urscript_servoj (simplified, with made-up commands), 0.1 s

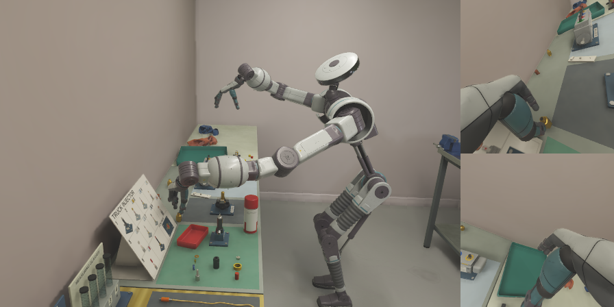R joints 122 53 -70 110 65 -97 63, 744 -251 407, 0 0 -100, 97 -23 0, 119, tips 21 -14 152, 30 130 154, 6 130 155. L joints 92 39 -29 31 80 -78 -70, 912 562 72, 3 -4 -100, -68 73 -5, 17, tips 22 -32 153, 23 -85 155, 8 -54 92. Torso joints 438. Base. Camera 589 2071 834, 5 -95 -31, -100 -6 2
right: servoj([2.1214, 0.9311, -1.2260, 1.9128, 1.1405, -1.6848, 1.1062])
right: rq_move(0)
right: set_thumb([0.021, -0.014, 0.152])
right: set_index([0.030, 0.130, 0.154])
right: set_middle([0.006, 0.130, 0.155])
left: servoj([1.6036, 0.6730, -0.5139, 0.5364, 1.3925, -1.3544, -1.2215])
left: rq_move(218)
left: set_thumb([0.022, -0.032, 0.153])
left: set_index([0.023, -0.085, 0.155])
left: set_middle([0.008, -0.054, 0.092])
set_torso([0.438])
set_base([0.000, 0.000, 0.0000])

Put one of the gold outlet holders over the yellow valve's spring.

left: servoj([1.5989, 0.6631, -0.5101, 0.5116, 1.3910, -1.3406, -1.2441])
left: set_middle([0.008, -0.054, 0.093])
